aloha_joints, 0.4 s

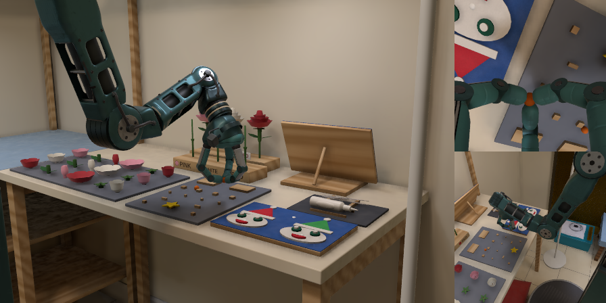R joints -12 12 100 -43 -109 -102, 444 5 72, 0 0 -100, -14 99 0, 10, tips 0 -13 135, 11 6 136, -12 7 136. Torso joints 726. Base. Camera -219 -875 387, 59 78 -21, 79 -61 -2
[-0.209, 0.212, 1.754, -0.747, -1.911, -1.782, 0.06, 0.000, -0.013, 0.135, 0.011, 0.006, 0.136, -0.012, 0.007, 0.136, 0.726, 0.000, 0.000, 0.000]

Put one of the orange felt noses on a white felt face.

[0.045, 0.188, 1.733, -0.750, -1.928, -1.695, 0.00, 0.000, -0.012, 0.134, 0.008, 0.004, 0.134, -0.010, 0.005, 0.134, 0.726, 0.000, 0.000, 0.000]
